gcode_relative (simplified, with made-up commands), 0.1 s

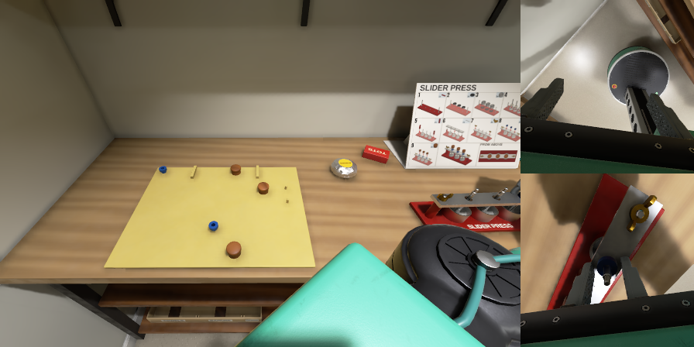R -2 -867 99, 1 -1 -100, -100 -4 -1, 35. L 349 351 329, 0 0 -100, 0 -100 0, 110. Base. Head -37 42. Camera 117 -52 528, 60 -45 -66, -61 -80 0

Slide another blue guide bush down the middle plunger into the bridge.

T1 G91 G1 X0.4 Y-0.6 Z4.0
